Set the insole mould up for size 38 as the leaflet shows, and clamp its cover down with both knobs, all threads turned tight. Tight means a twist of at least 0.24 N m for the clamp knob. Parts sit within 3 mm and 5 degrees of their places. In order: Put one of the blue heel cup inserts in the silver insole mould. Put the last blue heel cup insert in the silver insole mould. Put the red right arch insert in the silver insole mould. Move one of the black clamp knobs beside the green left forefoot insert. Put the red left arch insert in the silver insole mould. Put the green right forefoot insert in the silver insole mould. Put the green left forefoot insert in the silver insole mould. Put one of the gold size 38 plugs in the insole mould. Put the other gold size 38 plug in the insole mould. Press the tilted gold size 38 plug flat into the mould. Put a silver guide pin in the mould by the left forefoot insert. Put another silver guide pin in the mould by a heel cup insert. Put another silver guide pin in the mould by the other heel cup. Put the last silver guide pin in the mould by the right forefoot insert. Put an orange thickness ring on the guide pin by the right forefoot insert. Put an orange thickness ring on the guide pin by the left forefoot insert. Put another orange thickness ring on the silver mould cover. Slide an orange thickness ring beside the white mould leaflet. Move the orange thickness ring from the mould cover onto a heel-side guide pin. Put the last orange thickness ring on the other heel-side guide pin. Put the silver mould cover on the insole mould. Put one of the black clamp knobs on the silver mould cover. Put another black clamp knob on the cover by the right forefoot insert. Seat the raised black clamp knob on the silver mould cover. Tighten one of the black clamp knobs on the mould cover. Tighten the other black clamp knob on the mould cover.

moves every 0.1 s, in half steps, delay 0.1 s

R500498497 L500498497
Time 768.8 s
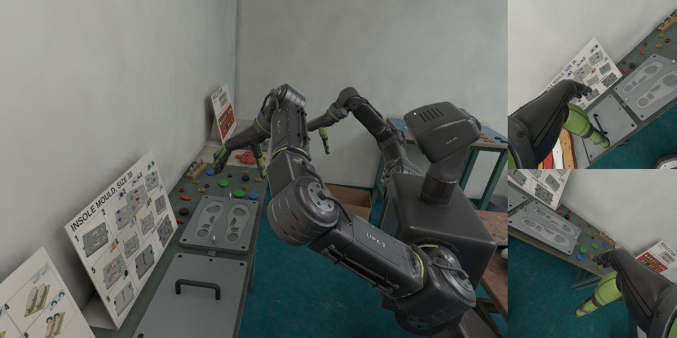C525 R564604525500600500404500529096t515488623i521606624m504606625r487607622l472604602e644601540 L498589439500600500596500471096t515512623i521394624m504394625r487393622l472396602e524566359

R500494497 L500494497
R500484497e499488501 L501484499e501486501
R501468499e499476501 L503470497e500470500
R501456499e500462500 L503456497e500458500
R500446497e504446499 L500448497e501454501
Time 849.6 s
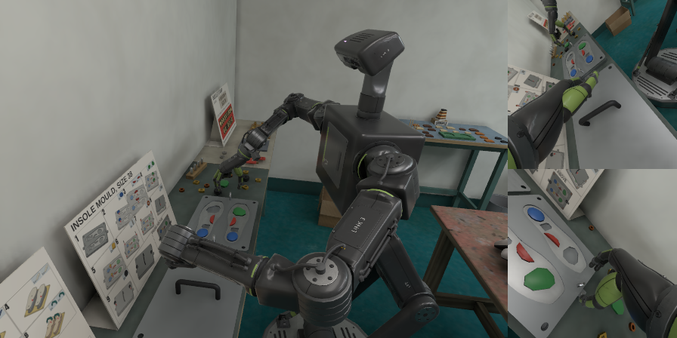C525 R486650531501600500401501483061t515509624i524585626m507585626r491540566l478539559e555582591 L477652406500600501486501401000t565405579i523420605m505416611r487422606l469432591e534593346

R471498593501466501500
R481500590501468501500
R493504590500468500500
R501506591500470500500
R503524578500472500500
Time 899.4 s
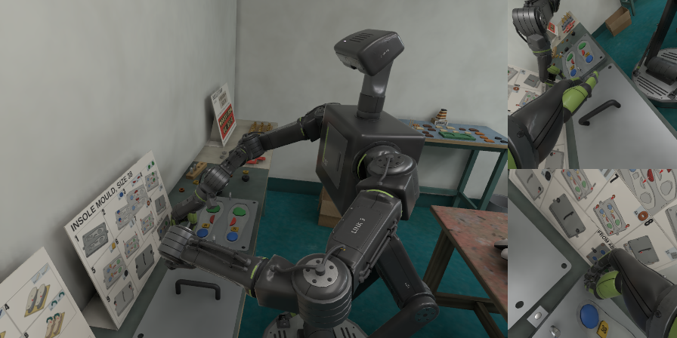C525 R454659464500600500401500489003t515536625i524553626m506556626r490543557l478542552e508610538 L477652406500600501486501401000t565405579i523420605m505416611r487422606l469432591e534593346

hold
hold
R501496501t501504499i500498499m500497499
R501492501t500499500i500499500m500499500
R501480501t500498500i500502500m500502500
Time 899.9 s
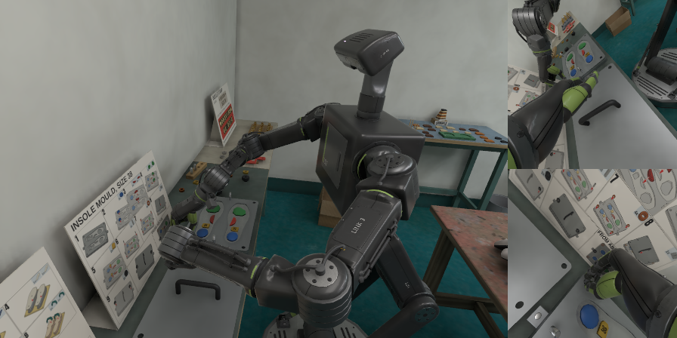C525 R454659464500600500401500489004t515536625i524554626m506556626r490543557l478542552e508610538 L476652406500600501486501401000t565405579i523420605m505416611r487422606l469432591e534593346

R501466504500498500500t500496500i500504500m500504500
R499456520503496500500t500491499i501516500m500511499r500500502l500500501
R497456538506494500500i500512499r500498503l501498503
R492468572506488500500t500496500m500506500r500498504l500499503e510468559
R489482604508482500500i499501499m500501500r500499502l501498503e524466583
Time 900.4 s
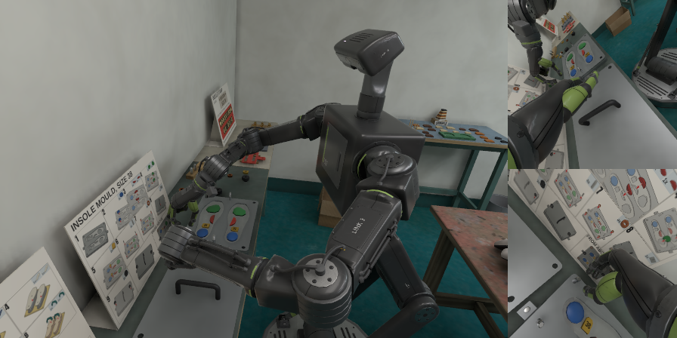C525 R453650469499600502401500485025t515527624i524567625m506566625r490541560l479540554e507606541 L476652406500600501486501401000t565405579i523420605m505416611r487422606l469432591e534593346

R487490620511476503500i500499500r500500502l501498503e537468591
R488496621514474504500r500500502l501498503e544468587
R488498621514474504500r500500502l500500502
R488500621514472506500r500500502
R488500618514470506500r500500502l500501501
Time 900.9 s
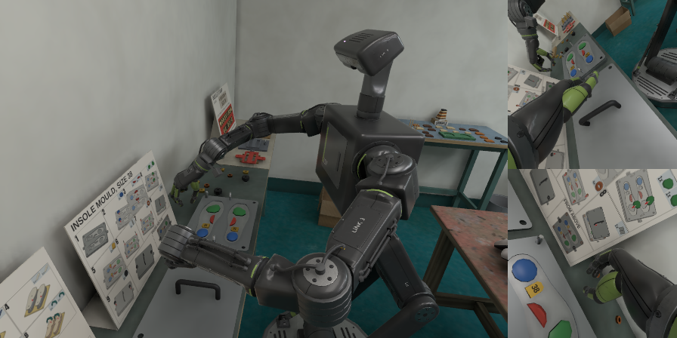C525 R450648501495599513407500463025t515527625i524566625m506567625r490541563l479538558e517598564 L476652406500600501486501401000t565405579i523420605m505416611r487422606l469432591e534593346

R488498618514470506500r500500502l500500501
R490498620515470508500l500500501
R491500621514470509500l500500501
R490500620514470509500
R490500620512470511500
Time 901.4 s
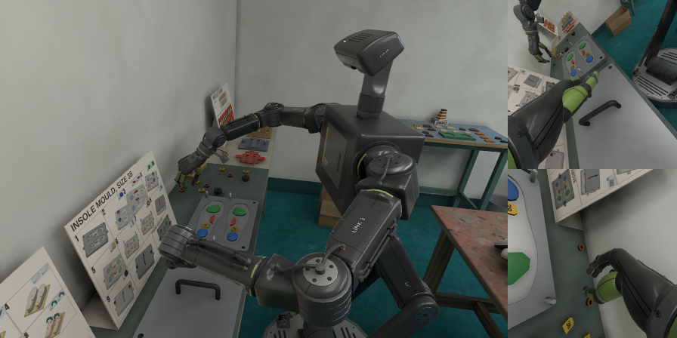C525 R446649533483596522421500439025t515527625i524566625m506567625r490541565l479539559e532590580 L477652406500600501486501401000t565405579i523420605m505416611r487422606l469432591e534593346

R490498620512470511500
R490500620512472511500
R490500620509474510500
R491500619509476510500
R490498609508480509500
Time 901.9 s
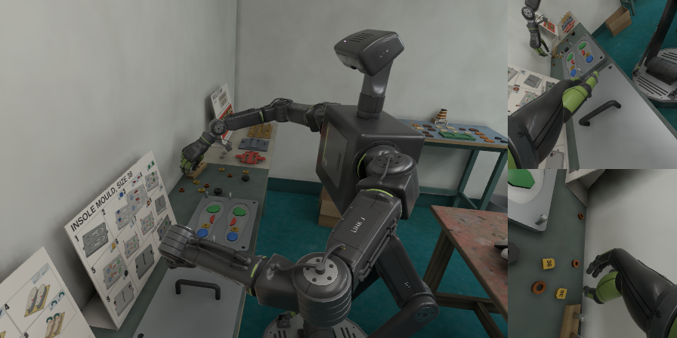C525 R442649566467591525438500421025t515527625i524566625m506567625r490541566l479539559e542586586 L476652406500600501486500401000t565405579i523420605m505416611r487422606l469432591e534593346

R493500593505482506500e492508494
R496506561504488504500
R498510534503494503500
R502508511
R501502501
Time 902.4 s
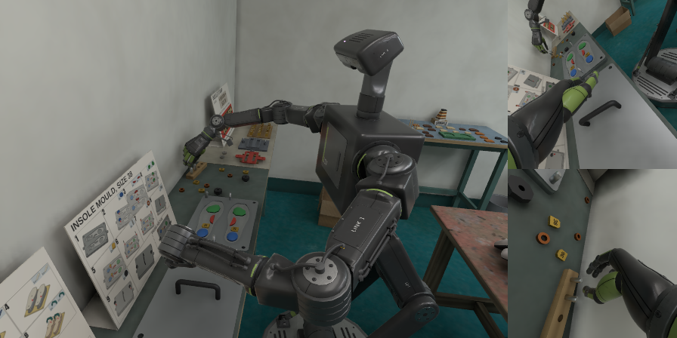C525 R440650584460588524447500415025t515527625i524566625m506567625r490541566l478539559e541589585 L476652406500600501486500401000t565405579i523420605m505416611r487422606l469432591e534593346

hold
hold
R503496497
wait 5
R502496496
hold
hold
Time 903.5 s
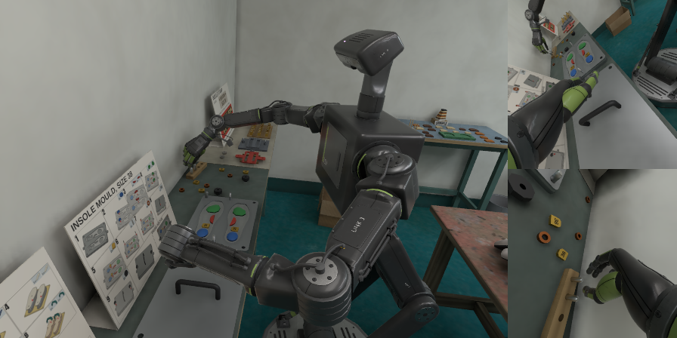C525 R440651584460588525447500415025t515527625i524566625m506567625r490541566l479539559e541589585 L476652406500600500486500401000t565405579i523420605m505416611r487422606l469432591e534593346

hold
R503514497t500506500i500496500m500495500
R504530496
R504536496t500505500i500496500m500495500
R503530497t500505500i500496500m500495500
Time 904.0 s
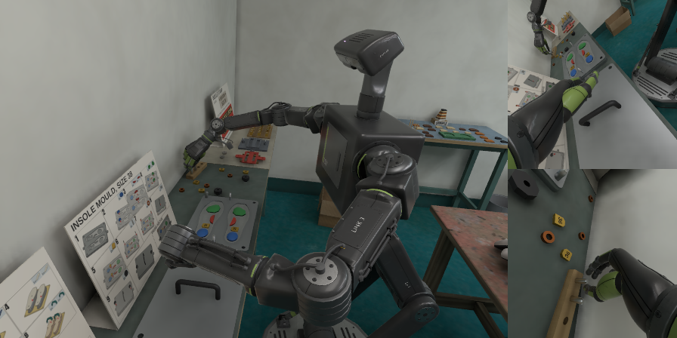C525 R440655584460588525447500415016t515532625i524562625m506562625r490541566l479539559e541591584 L476652406500600501486500401000t565405579i523420605m505416611r487422606l469432591e534593346

R501518499t500505500i500496500m500495500
Rt500505500i500496500m500495500
Rt500500499i500495500m500499500
R503496497t500500499i500495500
Ri500495500
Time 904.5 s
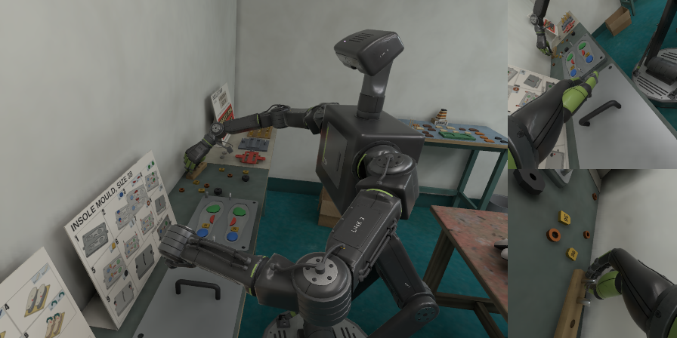C525 R440659584460588525447500415007t515535625i524556625m506558626r490541566l479539559e540593583 L477652406500600501486500401000t565405579i523420605m505416611r487422606l469432591e534593346

Rm500499499
Rt500505499i499499500m500497499l500500499
R501494499t500506499i499500499r500500497l501501498
R501478499t501507498i499499499m500497499l501500497
R502460496m500496499r500500497l501500497
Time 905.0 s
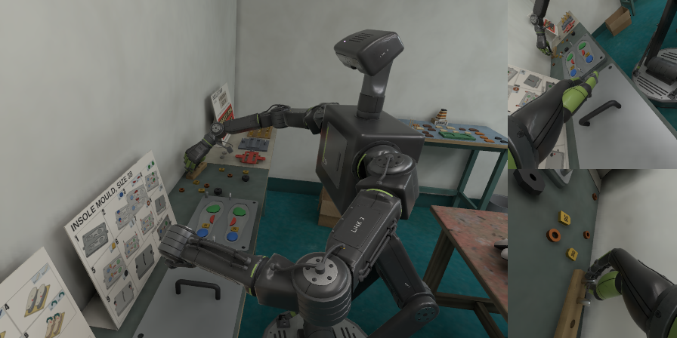C525 R440658584460588525447500415006t515535624i524554625m507558626r490541564l479539558e540593583 L476652406500600500486500401000t565405579i523420605m504416611r487422606l469432591e534593346

R506444486r500500497l500500498
R516436470500502500500t500504499l500501498
R533444435501506501500
R549460402501508501500
R558478383499508501500
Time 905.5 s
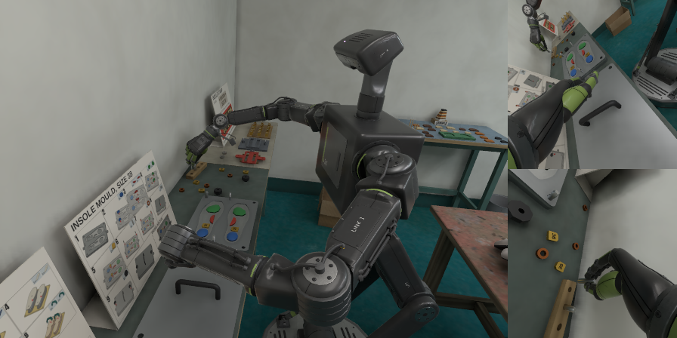C525 R445645574461588527445501417005t516535624i524554625m507557626r490541560l479540555e546586588 L476652406500600500486500401000t565405579i523420605m505416611r487422606l469432591e534593346

R560490378497508500500t499506498r499501499
R560496376497508500500t499507498i499498499m499496498l500501499
R559496377499510501500r500501498
R558496380500512500500r500501498l500501498e485508495
R560496378499512499500
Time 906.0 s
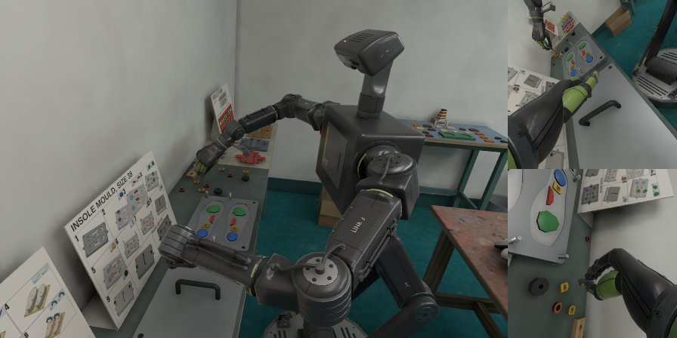C525 R460644542463588529438500421004t515536624i523554625m506557626r490542559l478541554e552582590 L476652406500600501486500401000t565405579i523420605m505416611r487422606l469432591e534593346

R558494380499512501500
R558496380499512501500
R558496380499512501500
R560496381499512499500e419558441
R561496380499512499500e410564422
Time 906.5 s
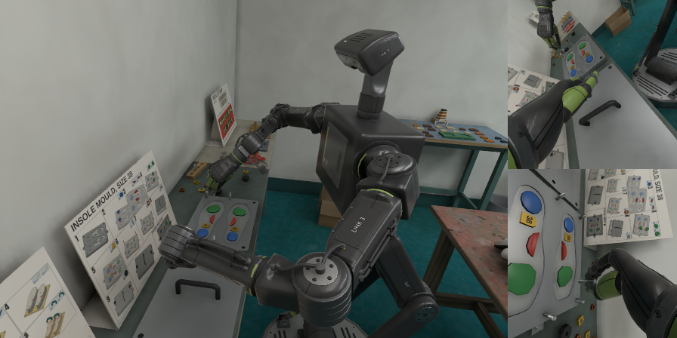C525 R476644510466588533430500428004t515536624i523554625m506557626r490542558l478541552e540592584 L476652406500600501486500401000t565405579i523420605m504416611r487422606l469432591e534593346

R560496381500510500500e411570402
R561498380500510500500e414574378
R560498381500510500500e422568360
R561498383501510499500e435562348
R561500386501510499500e453554343
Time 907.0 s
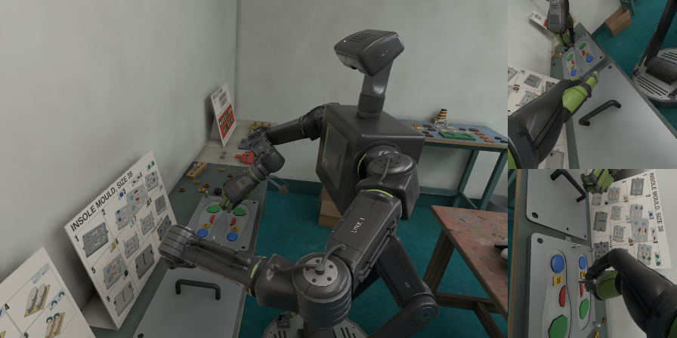C525 R491644478470589535424500435004t515536624i523554625m506557626r490542558l478541552e518610556 L476652406500600501486500401000t565405579i523420605m505416611r487422606l469432591e534593346

R556512392500508500500e475546356
R550526409500506500500e496540382
R531536445e508528434
R515538478t498504499i500499500
R504524496499500501500t498505499l500499501
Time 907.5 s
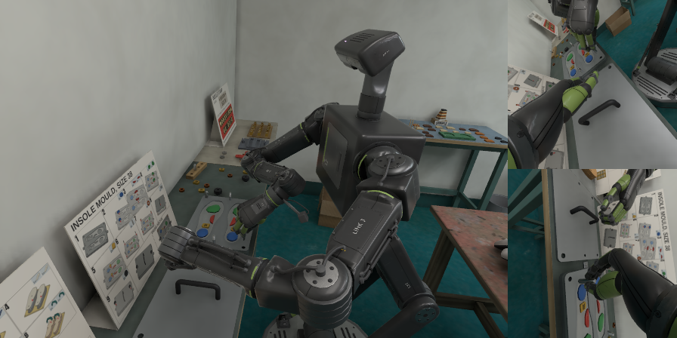C525 R503650456472588538420500440004t515536624i523554625m506557626r490542558l478541552e512622523 L477652405500600501486501401000t565405579i523420605m505416611r487422606l469432591e534593346

R501508501m500497499r500500501
hold
hold
hold
hold
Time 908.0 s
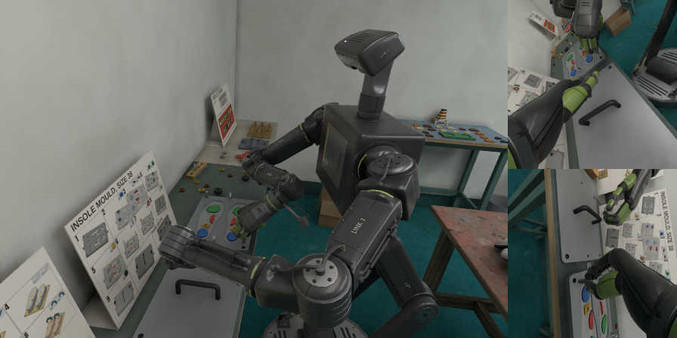C525 R503653455472588537420500440005t514536625i523554625m506557626r490542559l478540553e513623523 L476652406500600501486501401000t565405579i523420605m505416611r487422606l469432591e534593346

hold
hold
R503498503
R503500506
hold
hold
R501498501
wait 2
R504502502493500498500
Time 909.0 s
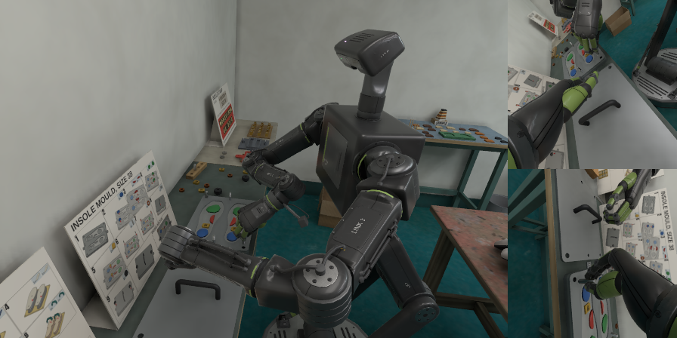C525 R503653456472588537420500440005t514536625i523554625m506557626r490542559l478540553e513623524 L477652406500600501486501401000t565405579i523420605m504416611r487422606l469432591e534593346

R506506500486500499500
R504506502489500499500
R503504503
R501504501
R501506501
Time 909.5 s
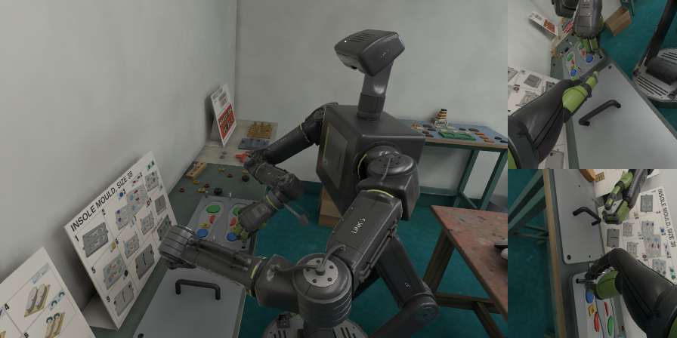C525 R503655456472591531420496440005t514536625i523554625m506557626r490542559l478540553e515624527 L477652406500600501486501401000t565405579i523420605m505416611r487422606l469432591e534593346

R501508501
R501510501t500505499m500496498r500499501l501500501
R503512503
R503514503
R501514501
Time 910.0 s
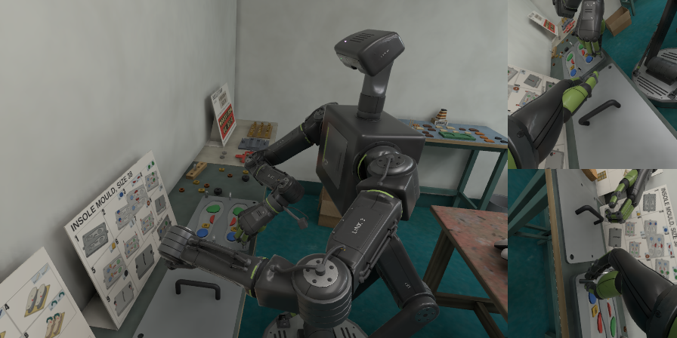C525 R503657456473591531420497440005t515535625i523554625m506557626r490541560l479540554e516625528 L477652406500600501486501401000t565405579i523420605m505416611r487422606l469432591e534593346

R501512501
hold
hold
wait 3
Rt500503499i501500500m500498499
R501494501t500499500i500499500m500499500
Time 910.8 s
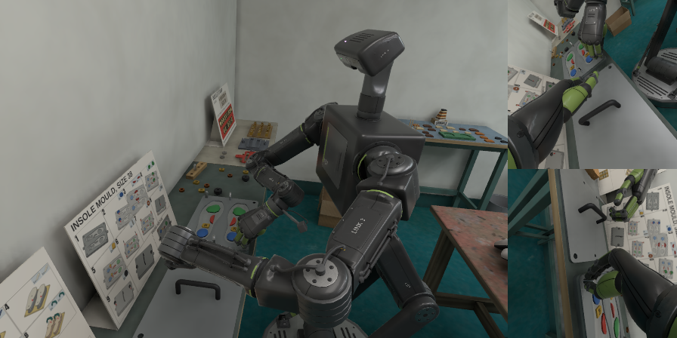C525 R503660456472591531420496440005t515536625i523554625m506557626r490541560l479540554e517626528 L476652406500600501486501401000t565405579i523420605m505416611r487422606l469432591e534593346

R501480501t500498500i500502500m500502500
R501464504500502500500t500496500i500505500m500504500
R494454517497506500500t500491499i500512500m500510499r500500502l500500501e486482505
R484452536496512498500t500493499m500508499r500499503l500500502
R468464569493520495500t500496500i500507500r500498503
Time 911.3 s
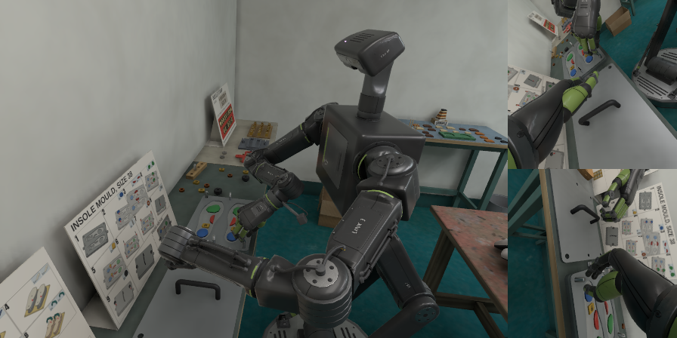C525 R502653458473591531418496442020t515529624i524562625m506564625r490541561l478540555e515624528 L477652406500600501486501401000t565405579i523420605m505416611r487422606l469432591e534593346

R455478600492528494500m500501500r500499503l500500502
R450490615490534492500e527474608
R449496616489536494500t500501500r500500502l500500502e536468608
R449498616487540495500r500500502e543466601
R449498616487542495500
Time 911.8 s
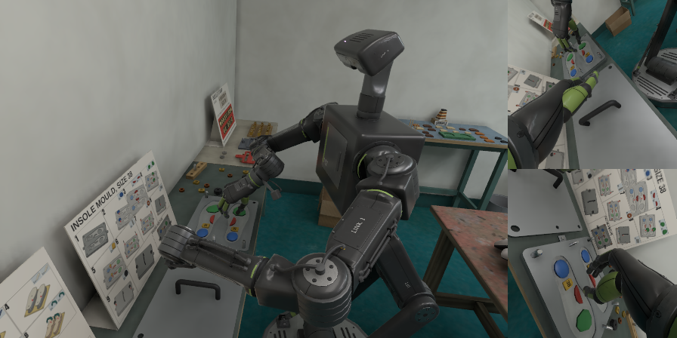C525 R489649488489596527404497472025t515527625i524566625m506567625r490540565l478540558e522616557 L476652406500600501486501401000t565405579i523420605m505416611r487422606l469432591e534593346

R449500616485544495500l500499501
R447500618485544498500
R447498618483546499500l501499501
R450498618483546502500e545456556
R453498615483546502500e542458546
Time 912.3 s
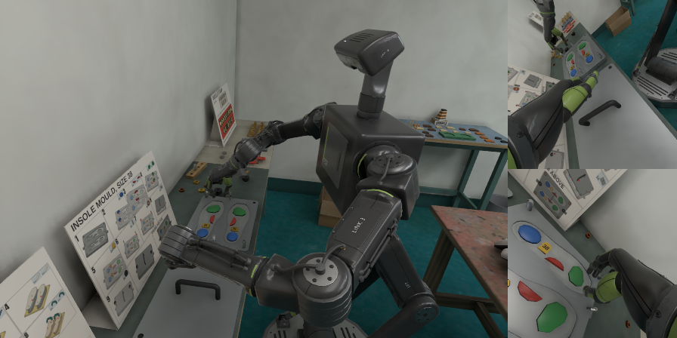C525 R477649515500599515400498510024t515527625i524566625m506567625r490540566l479539559e534608573 L477652406500600501486501401000t565405579i523420605m505416611r487422606l469432591e534593346

R452498617484548503500e536464537
R453498615486548505500e532468530
R453500615485546508500
R453498615485544508500
R455500614487544509500
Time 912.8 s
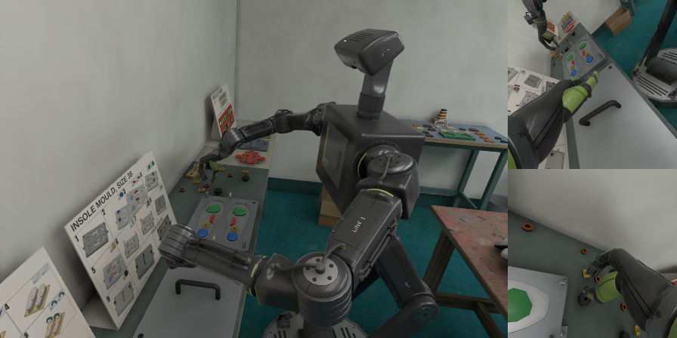C525 R464649546499600500414499551024t515527625i524566625m506567625r490540566l479539560e544598583 L476652406500600501486501401000t565405579i523420605m505416611r487422606l469432591e534593346

R455498614488542511500
R455498614490540509500
R455498614492538510500
R453498610494536511500
R457498601495530510500
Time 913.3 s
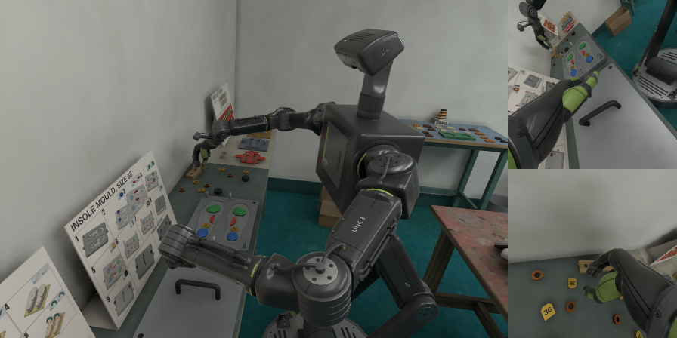C525 R451649577488599491439500579024t515527625i524566625m506567625r490540566l479539560e546597585 L476652406500600501486500401000t565405579i523420605m505416611r487422606l469432591e534593346

R465500586495524507500e475504487
R476506560497516506500
R487510533501508504500
R497508511
hold
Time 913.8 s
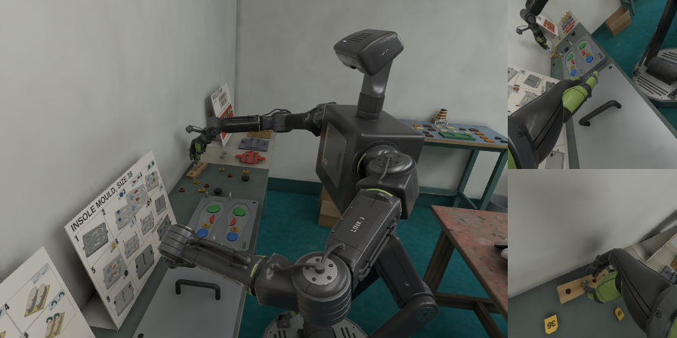C525 R443650594482598490453500588024t515527625i524566625m506567625r490540566l479539560e541598582 L476652406500600500486500401000t565405579i523420605m505416611r487422606l469432591e534593346

hold
hold
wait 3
R500496494
hold
R502496496
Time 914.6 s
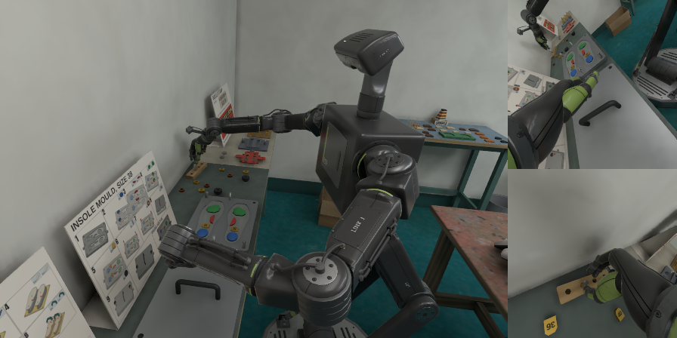C525 R443651594482598490453500588024t515527625i524566625m506567625r490540566l479539560e541599582 L476652406500600500486500401000t565405579i523420605m505416611r487422606l469432591e534593346

hold
R504496499
Rt500504500i500497500m500497500
R503510500t500506500i500496500m500495500
R503526503i500495500
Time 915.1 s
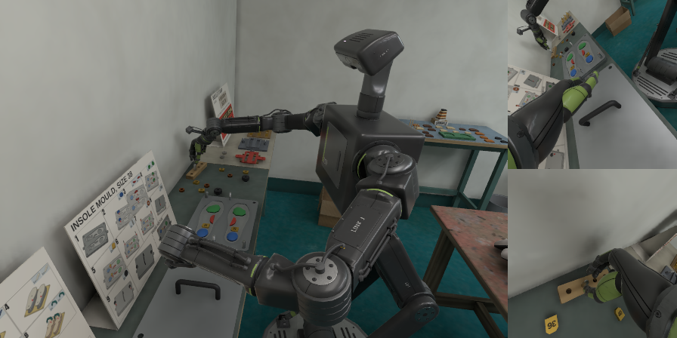C525 R443651594482598490453500588021t515529625i524565625m506565625r490540566l479539560e541599582 L476652406500600501486500401000t565405579i523420605m505416611r487422606l469432591e534593346

R501534501t500505500i500495500m500495500
R503532500t500505500i500495500m500495500
R503520497t500505500i500495500m500495500
R503506497t500505500i500495500m500495500
Rt500501500i500498500m500498500
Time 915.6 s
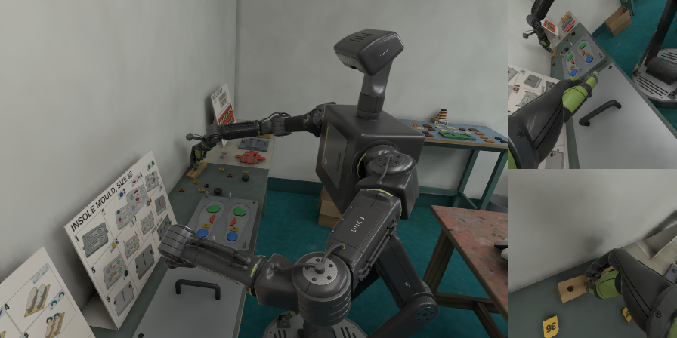C525 R443658594482598490452500588006t515536625i524557626m506558625r490540566l479539560e541601580 L476652406500600501486500401000t565405579i523420605m505416611r487422606l469432591e534593346

Rt501505498i499498499m500499499r500501499
Rt501509496i499497498m500498498r500500497l500500497
Rt501508497
Rt500508498i499496499m500496499r500500497
R501494499r500500497l501501498
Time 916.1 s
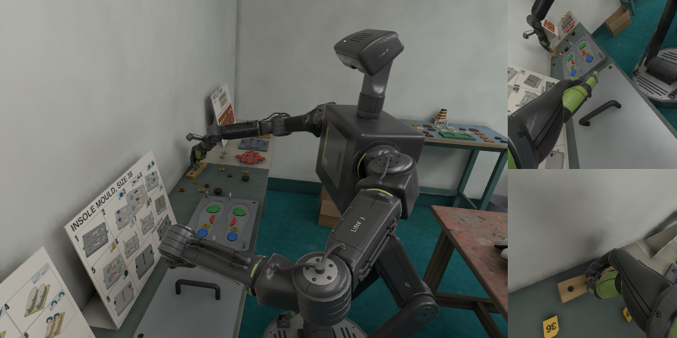C525 R443659594482598490453500588004t515538624i524557625m506557625r490540563l479539557e541602580 L476652406500600500486500401000t565405579i523420605m505416611r487422606l469432591e534593346

R501482499t500507498r500500497l501501498
R501464499t501507498r500500497l500501498
R509446492500492500500
R519436480500478500500r500501498l500500498
R546442458500462500500
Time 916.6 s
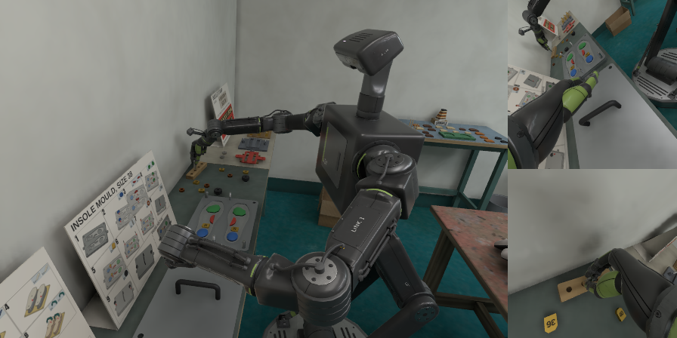C525 R444651593482598490449500586004t515538624i524557626m507557626r490540560l479540554e542599582 L476652406500600500486500401000t565405579i523420605m505416611r487422606l469432591e534593346

R573458431499448501500
R589478414497434500500r499501499l500501499
R592490408499426499500
R592496408499422499500
R592498408496420498500
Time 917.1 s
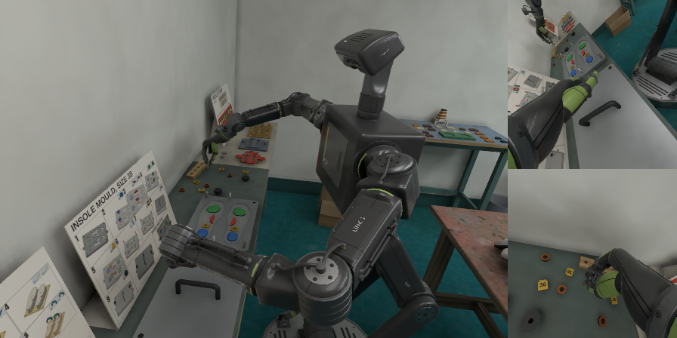C525 R464644573490598483411499546004t515538624i524557626m507557626r490541558l478541552e560581592 L477652406500600501486500401000t565405579i523420605m505416611r487422606l469432591e534593346

R589496411496420498500
R586496414497422500500e526450498
R586498414499422501500e523466498
R587496411499422501500
R590498408499424499500
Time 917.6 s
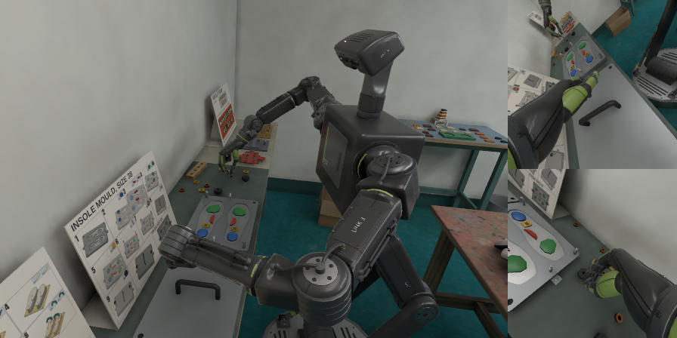C525 R488644550504598481403500476004t515538624i524557626m507557626r490541558l478541552e570564593 L477652406500600501486500401000t565405579i523420605m505416611r487422606l469432591e533593346

R591498404499426499500
R587508411497434500500
R578520419497444500500
R557534441499460499500
R530540470499478499500
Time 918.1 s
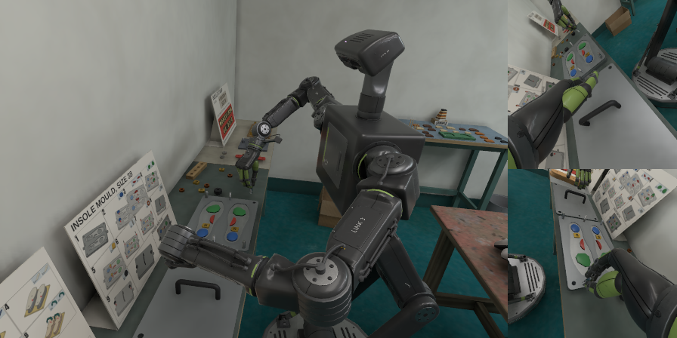C525 R510647528515598486433500426004t515538624i524557626m506557625r490541558l478541552e570564593 L477652406500600501486500401000t565405579i523420605m505416611r487422606l469432591e533593346

R512532489499490499500
R504514496500496500500
hold
hold
hold
hold
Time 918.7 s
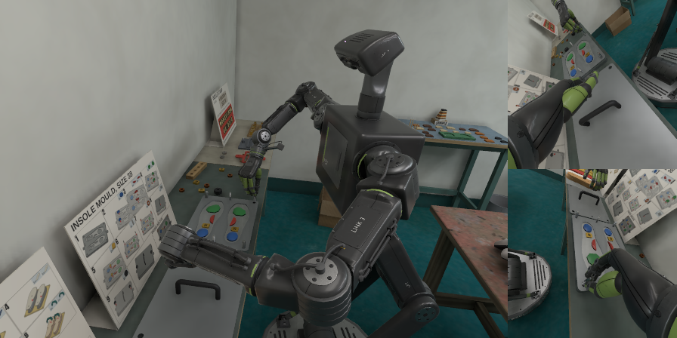C525 R512653525517598487438500421004t515538624i524557626m506557625r490541558l478541552e567570593 L477652406500600501486500401000t565405579i523420605m505416611r487422606l469432591e533593346

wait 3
R501498501
hold
hold
R501500499500500503500
R501504499495500515500
